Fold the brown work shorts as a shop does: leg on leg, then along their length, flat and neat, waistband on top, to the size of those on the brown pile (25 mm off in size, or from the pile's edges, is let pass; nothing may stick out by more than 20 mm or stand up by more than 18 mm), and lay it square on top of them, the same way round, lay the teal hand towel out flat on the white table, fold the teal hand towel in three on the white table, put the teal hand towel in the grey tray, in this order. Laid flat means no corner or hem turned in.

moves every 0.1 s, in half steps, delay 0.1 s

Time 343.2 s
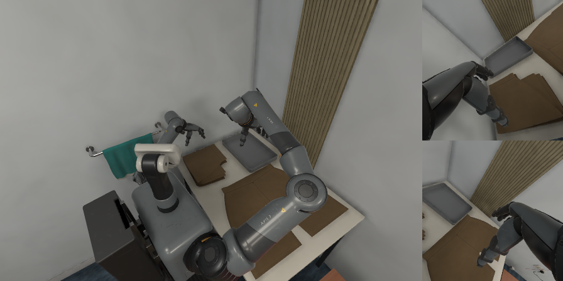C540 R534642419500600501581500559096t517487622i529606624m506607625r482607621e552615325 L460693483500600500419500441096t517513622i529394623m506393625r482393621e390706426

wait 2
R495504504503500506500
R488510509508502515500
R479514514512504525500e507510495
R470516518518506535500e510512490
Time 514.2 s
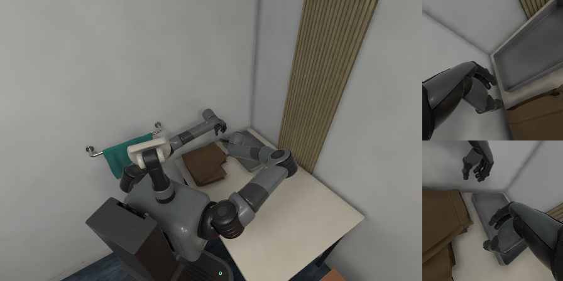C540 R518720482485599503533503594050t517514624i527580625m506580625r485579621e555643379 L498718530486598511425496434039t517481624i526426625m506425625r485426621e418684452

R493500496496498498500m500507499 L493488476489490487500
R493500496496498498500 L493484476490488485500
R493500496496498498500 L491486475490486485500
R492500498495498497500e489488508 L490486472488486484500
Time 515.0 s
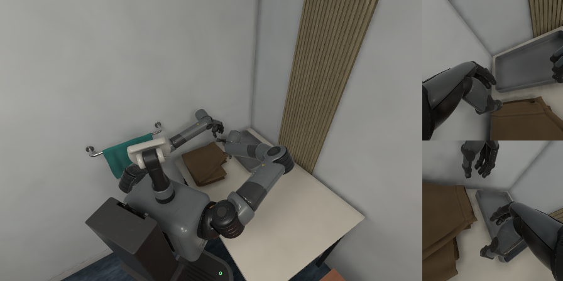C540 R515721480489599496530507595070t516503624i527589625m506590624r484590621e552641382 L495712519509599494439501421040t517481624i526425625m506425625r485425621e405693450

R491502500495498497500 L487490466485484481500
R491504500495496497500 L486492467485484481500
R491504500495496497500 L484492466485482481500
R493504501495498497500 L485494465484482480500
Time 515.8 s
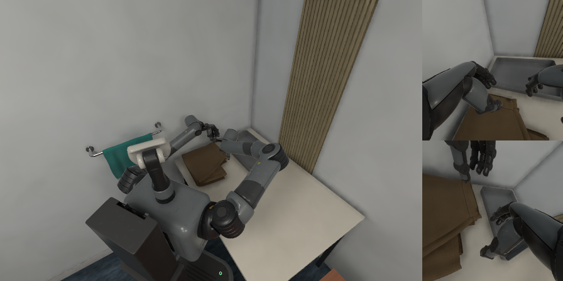C540 R512723480493599487526514596070t516503624i527589625m506590624r484590621e548641386 L490709503542589481463497407040t517481624i526425625m506425625r485425621e392707441

R493506505495496497500 L482500463484484480500
R493506508496496498500 L482500463484482480500e470532463
R493506510496496498500 L481502464485482478500
R489508517496494498500 L480506466485482478500
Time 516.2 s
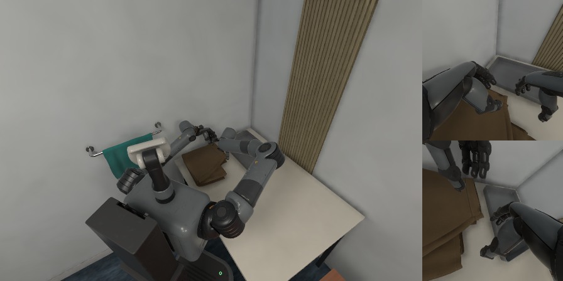C540 R511724481496598483524518596070t516503624i527589625m506590624r484590621e545642389 L486709495558578478475492404040t517481624i526425625m506425625r485425621e386714432

R483510523496494500500 L478508465484482480500
R479512530497494501500 L477510467485482481500
R475512534497494501500 L477512467485484481500
R474514536497494501500e459520530 L479514468485484481500
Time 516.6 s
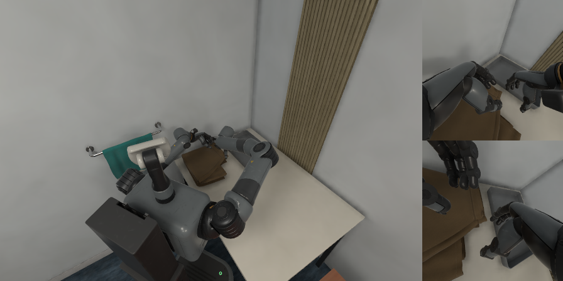C540 R507727487497598480519520596070t516503624i527589625m506590624r484590621e539647394 L482710488573566480486485402040t517481624i526425625m506425625r485425621e382722421

R474516536497494501500 L478514470485484481500
R475516537500494500500 L478514470487484482500
R476516535500494500500 L479516468487484482500
R479516530500494500500 L481514467487486482500
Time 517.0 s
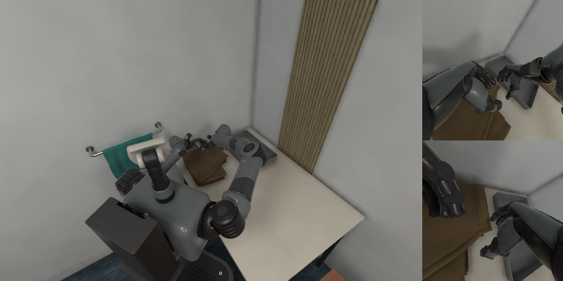C540 R501730495497597478515523596070t516503624i527589625m506590624r484590621e529653400 L477713482583552483496476403040t517481624i526425625m506425625r485425621e379728406

R479518525498496499500 L482514470487486482500
R483516523498496499500 L484514471488486484500
R485518519499496502500 L486514472490486485500
R490520515499496502500 L487516470490488485500
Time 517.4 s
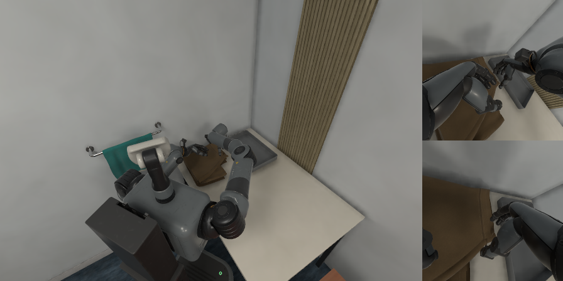C540 R497734500498597476511524596070t516503624i527589625m506590624r484590621e521660404 L473716475591540489503467405040t517481624i526425625m506425625r485425621e378732392

R493522510 L488516471490488485500
R493524508 L490516472492490486500
R493524508500498500500 L494518474492490489500
R493524505498498499500 L495516477494492490500
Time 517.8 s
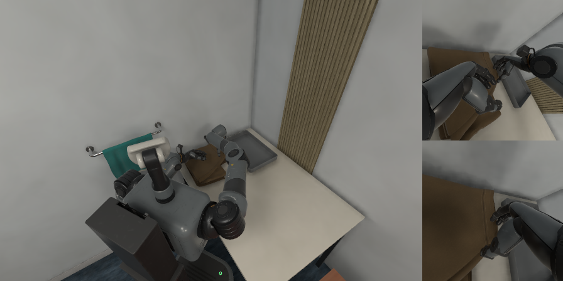C540 R495739502497597475510525596070t516503624i527589625m506590624r484590621e514666405 L471720469595530495507461408040t517481624i526425625m506425625r485425621e379733379

R495520504 L495514479493494492500
R496512503 L496508486496496495500
hold
hold
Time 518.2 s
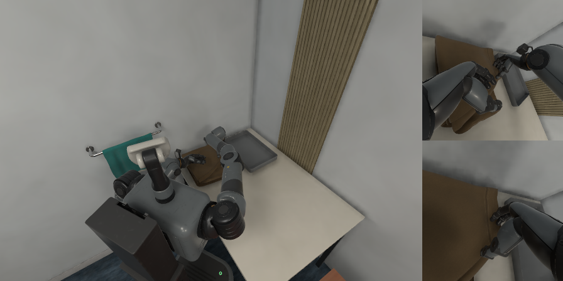C540 R495742503498597474509526596070t516503624i527589625m506590624r484590621e511668405 L470722466597525498509457410040t517481624i526425625m506425625r485425621e380733373

Ri500502500
Ri500502499
hold
R501502498m500500501
R504502493i500502500
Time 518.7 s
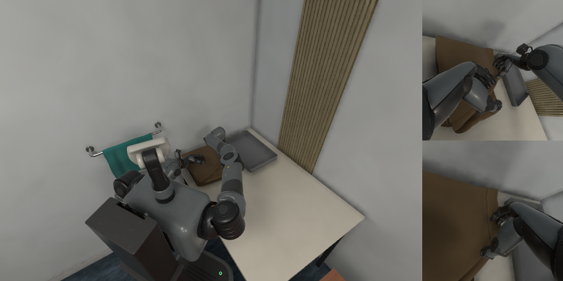C540 R495743503498597474509526596070t516503624i527589624m506590624r484590621e511668405 L470722466597525498509457410040t517481624i526425625m506425625r485425621e380733373

R504502489
R508504486
R509506484
R510506482e529484493
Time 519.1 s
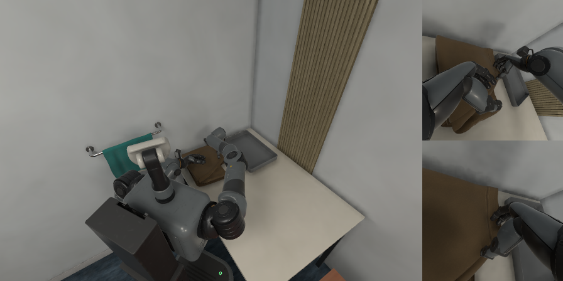C540 R495743501498597475509525596071t516503624i528592624m506591625r484590621e517666404 L470722466597525498509457410040t517481624i526425625m506425625r485425621e380733373

R511506479e528480495
R512506477i500498501m500499500
R515506476i500497501
R515506476i500496500m500498499
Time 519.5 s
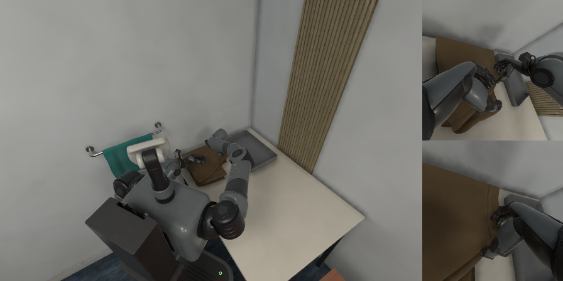C540 R497742497498597476509524597072t516503624i528593625m506591625r484590621e524661403 L470722466597525498509457410040t517481624i526425625m506425625r485425621e380733373

R516508475i500495500
R516508475
R519506474i500495501
R519506474
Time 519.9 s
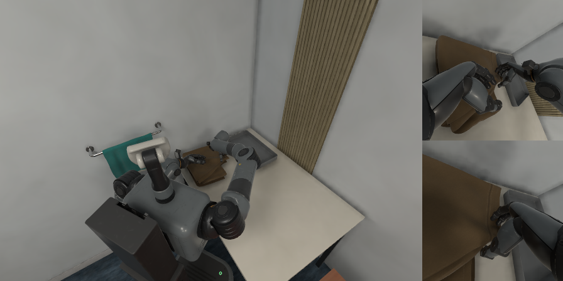C540 R500743493498597476509524597071t516503624i528592624m506589624r484590621e530659400 L470722466597525498509457410040t517481624i526425625m506425625r485425621e380733373

R519506474m500501501
R520504472i499495500m500501500
R520504472i499494500m500501500
R519502474m500501500
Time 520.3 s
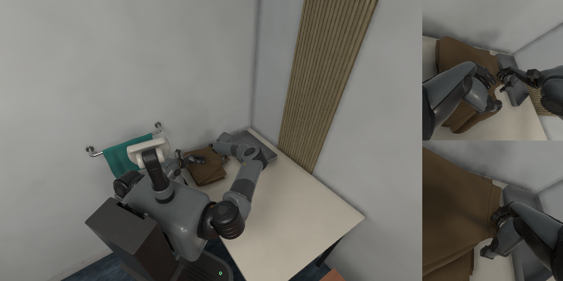C540 R503742487498597476509524597070t516503624i527590625m506589624r484590621e536656397 L470722466597525498509457410040t517481624i526425625m506425625r485425621e380733373

R518496476
R518490480i500498500
R516484484e513476489 L500500500
R513480484i500501500e513476489
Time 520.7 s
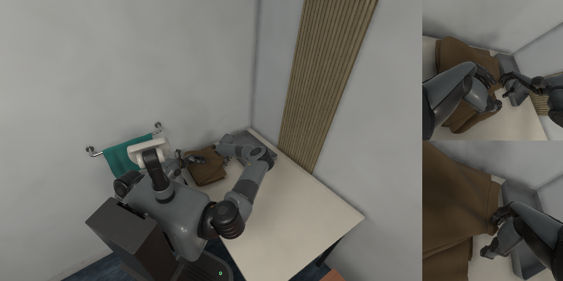C540 R507741483498597475509525596068t516503624i527586625m506590624r484590621e541652394 L470722466597525498509457410040t517481624i526425625m506425625r485425621e380733373

R511476483i500503500
R513476484i500503500
R512478486
R509480487i500501500
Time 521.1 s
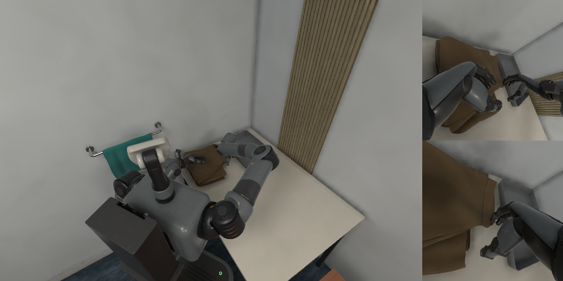C540 R510736479498597475509525596070t516503624i527589625m506590624r484590621e544648391 L470722466597525498509457410040t517481624i526425625m506425625r485425621e380733373

R509480487
R508482486
R508482489
R508482489
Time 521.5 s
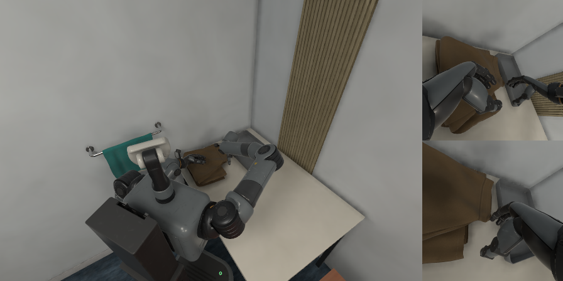C540 R511732476498597475509525596070t516503624i527589625m506590624r484590621e547645388 L470722466597525498509457410040t517481624i526425625m506425625r485425621e380733373

R507482490
R506484489
R505486491
R505486491
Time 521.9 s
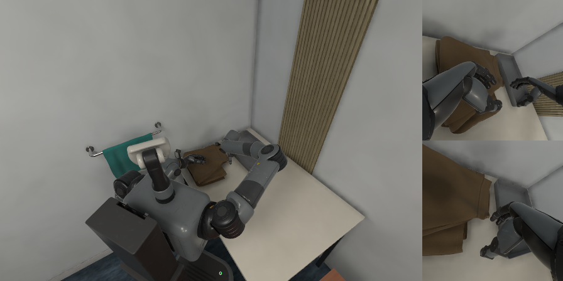C540 R513728474498597475509525596070t516503624i527589625m506590624r484590621e549643386 L470722466597525498509457410040t517481624i526425625m506425625r485425621e380733373

R506486494
R504488493
R501492494
R501496498
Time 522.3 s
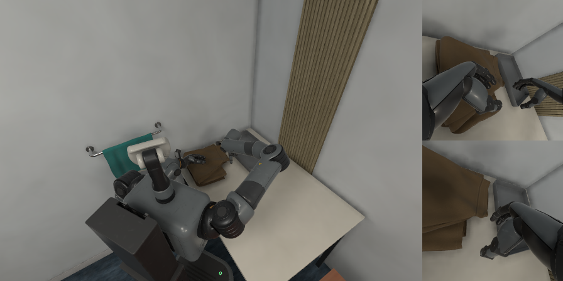C540 R514726473498597475509525596070t516503624i527589625m506590624r484590621e550642384 L470722466597525498509457410040t517481624i526425625m506425625r485425621e380733373

hold
hold
hold
R496500507502500501500t500504500i500495500m500495500r500495500 L495496504
R493500517506498501500 L493492510
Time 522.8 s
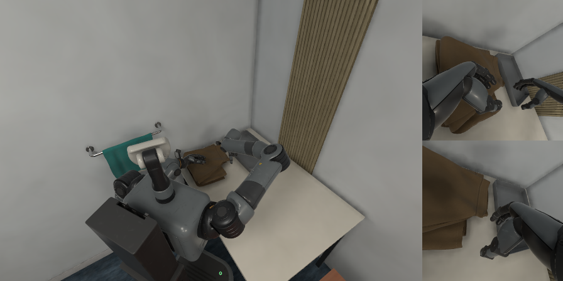C540 R514726473498597475509525596070t516503624i527589625m506590624r484590621e550642384 L470722466597525498509457410040t517481624i526425625m506425625r485425621e379733373

R490500522509498500500t500504500i500495500m500495500r500495500e491500509 L491492513499498502500
R488500526510498499500t500504500i500495500m500495500r500495500 L489490512
R487500527513496498500i500495500m500495500r500495500 L488488514499498502500
R488502530514496499500t500503500i500495500m500495500r500495500 L487488516499498502500
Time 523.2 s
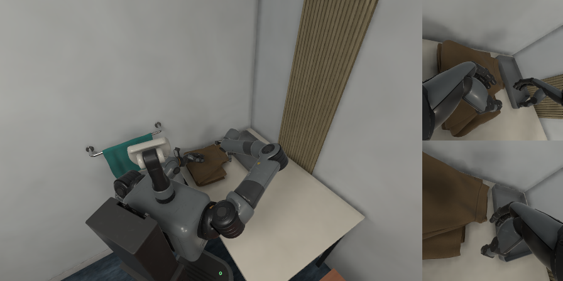C540 R512725478499598481507519598058t517509624i527582625m506583625r484583621e548642386 L468720469597526499510457410040t517481624i526425625m506425625r485425621e379734376

R486502531513496500500t500504500i500495500m500495500r500495500 L487490516501498503500
R484502534516496500500t500504500i500495500m500495500r500495500 L487488516501498503500
R483502536516496500500t500504500i500495500m500495500r500495500 L487488516499496502500
R484504534516496500500t500504500i500495500m500495500r500495500 L487488516499496502500
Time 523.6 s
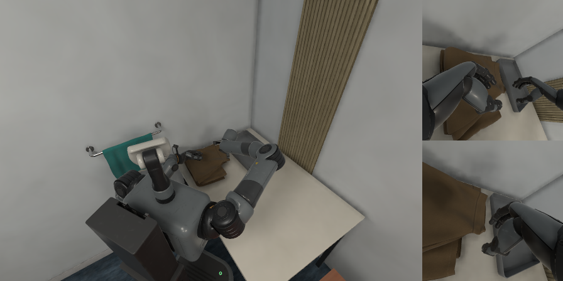C540 R509726486500600492504508600047t517513624i526576625m506577625r485577621e546646389 L465717472596527500513457411040t517481624i526425625m506425625r485425621e379734379

R483504536519496499500t500505500i500495500m500495500r500495500 L488488514499498502500
R480506537519496499500t500505500i500495500m500495500r500495500 L488490514499498502500
R482506538518496501500t500505500i500495500m500495500r500495500e489522512 L489490512501498503500
R479506539521496500500t500505500i499495500m500495500r500495500e489526512 L490490510501498503500
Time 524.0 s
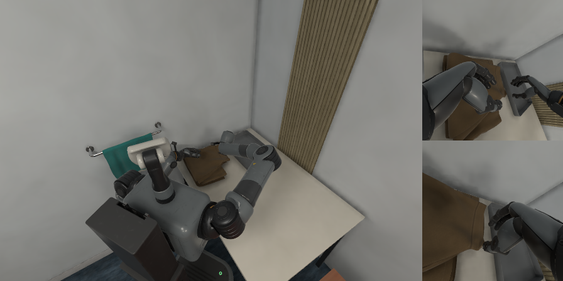C540 R505727494500600505501495600036t517518624i526570625m506571625r485570621e544650392 L462715475596528502515456411040t517481624i526425625m506425625r485425621e378733382

R479510539522496501500t500505500i499495500m500495500r500495500 L491492509499498502500
R476514539522494501500t500506500i499495500m500495500r500495500 L491494509
R475518541522494501500t500506500i499494500m500495500r500495500 L493494508
R476522539522496501500t500506500i499494500m500495500r500495500 L493492508
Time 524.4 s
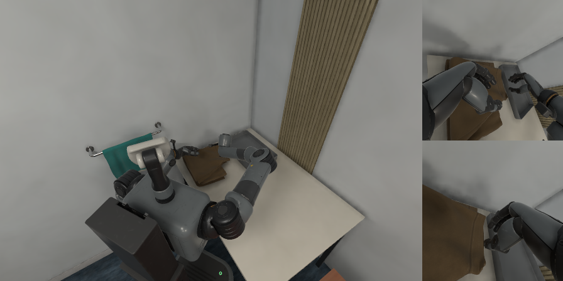C540 R500729503500598520498480598023t517524624i525564625m506564625r486564621e541660394 L460713477595530503516456412040t517481624i526425625m506425625r485425621e378733384

R479524534521496503500t500506500i499494500m500495500r500495500 L494494506
R482526529521496503500t500506500i499494500m500495500r500495500 L495496504
R486526522520496502500t500506500i499494500m500495500r500495500 L498496504
R490526515518496501500t500506500i499494500m500495500r500494500
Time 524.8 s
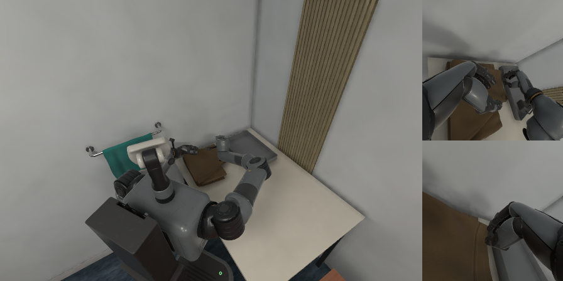C540 R495734511498594535495465594009t517532624i524556625m506558625r486558621e538674395 L459712479596529503516456412040t517481624i526425625m506425625r485425621e378733386

R494528511t500506500m500495500r501494500
R496530507t500506500m500495500 L498500499
R496528507t500506500i500499499
R497528505t500506498i500497498m500498499
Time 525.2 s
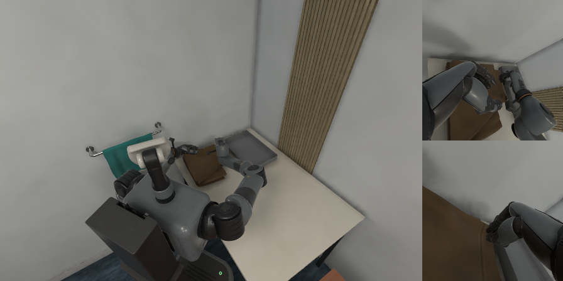C540 R494740514498592540494460591000t517538624i524552625m506552625r487552621e534682394 L459712479596529503516456412040t517481624i526425625m506425625r485425621e378732386

R499526502t501512496i499494497m500497498
R500522500t504528486i498480491m500492495r500496500
R500514500t506534481i498475489m500489495
Rm500490495
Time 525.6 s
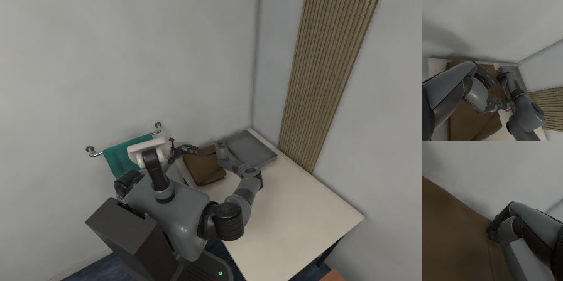C540 R494745514497592540494460591000t516544622i524551625m506550624r487549621e532686394 L459712479596529503516456412040t517481624i526425625m506425625r485425621e378732386

Ri498476488
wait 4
L501502503
hold
hold
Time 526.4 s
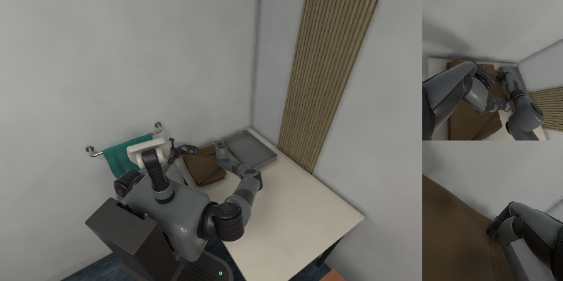C540 R494745514497592540494460591000t515545622i524549625m506550624r487547621e532686394 L459712479596529503516456412040t517481624i526425625m506425625r485425621e378732386

hold
R500504504
R499504506
R498504508
R497502510
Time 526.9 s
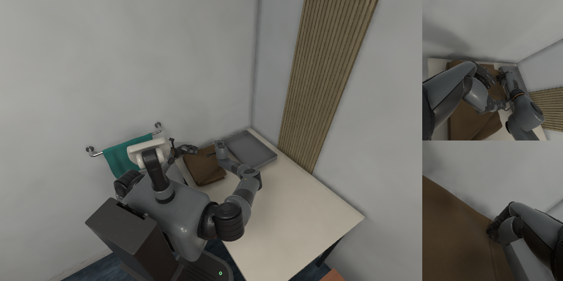C540 R494745515498592540494460591000t515545622i524549625m506550624r487547621e531686395 L459712479596529503516456412040t517481624i526425625m506425625r485425621e378733386

R494502511
R492502511e485498508
R492502511e485496508
R492502511e483500507
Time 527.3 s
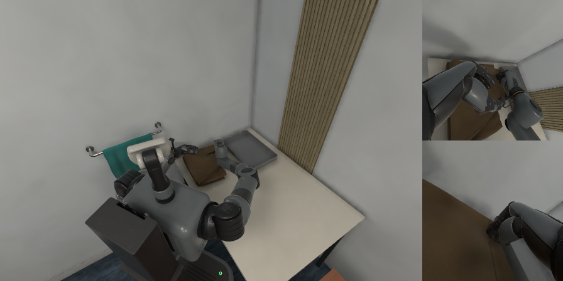C540 R492745517498592540494460591000t515545622i524549624m506550624r487547621e528686396 L459712479596529503516456412040t517481624i526425625m506425625r485425621e378733386

R492502511e481504506
R493502512e481502506
R492502511e481502506
R492500511e481504506
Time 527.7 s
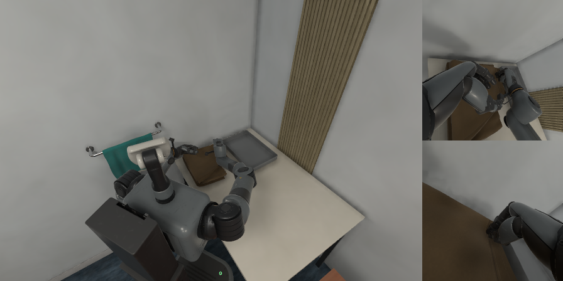C540 R491745519498592540494460591000t515545622i524549624m506550624r487547621e524686397 L459712479596529503516456412040t517481624i526425625m506425625r485425621e378733386

R493500510e484502505
R493502510e482502504
R495502509e485498503
R494502506
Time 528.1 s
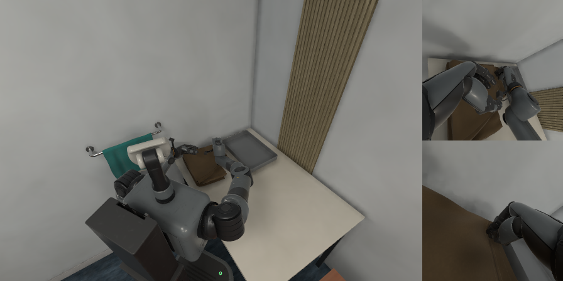C540 R489745521498592540494460591000t515545622i524549624m506550624r487547621e521686399 L459712479596529503516456412040t517481624i526425625m506425625r485425621e378733386

hold
hold
hold
R498500504
R496500507
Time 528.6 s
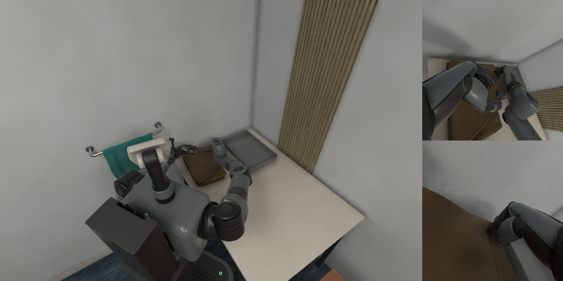C540 R489745522497592540494460591000t515545622i524549624m506550624r487547621e520686399 L459712479596529503516456412040t517481624i526425625m506425625r485425621e378733386

R494502511
R493502512
R493500512
R493500512503500499500
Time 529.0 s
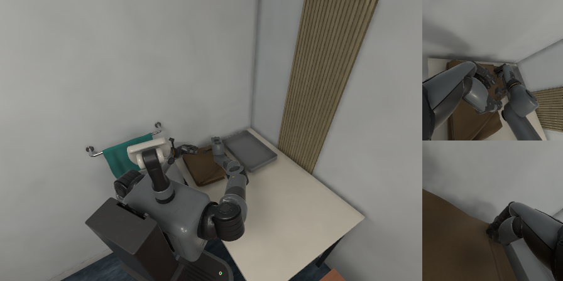C540 R488745524497592540494460592000t515545622i524549624m506550624r487547621e515686400 L459712479596529503516456412040t517481624i526425625m506425625r485425621e378733386

R494500511
R495500509500500500500
hold
hold
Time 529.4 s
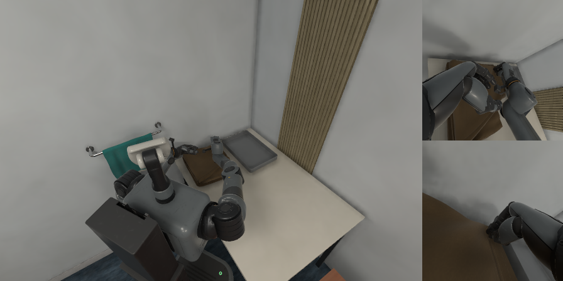C540 R487745526498591540494460591000t515545622i524549624m506550624r487547621e510687400 L459712479596529503516456412040t517481624i526425625m506425625r485425621e378733386

hold
R503486499t507530483
R502472496t505520490i499486493m500496497r500504500
R505464496t503500498i500504500m500507499r499514501
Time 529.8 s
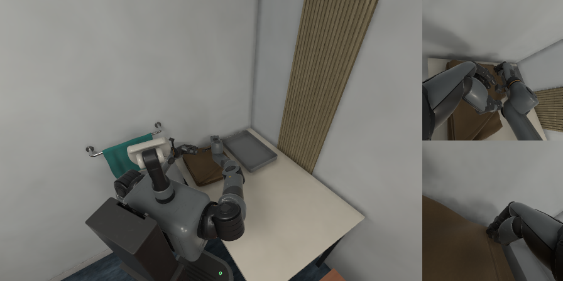C540 R487742525498591540494459591000t515545622i524549625m506550624r487548621e514685401 L459712479596529503516456412040t517481624i526425625m506425625r485425621e378733386

R507462492497502501500t502485501i501513500m500511500r499516500
R512460486493506501500t502484502i501513500m500509500
R518462480487508500500i501511500m500509501r499506499e538434505
R528462470482510499500t500494501e543424501
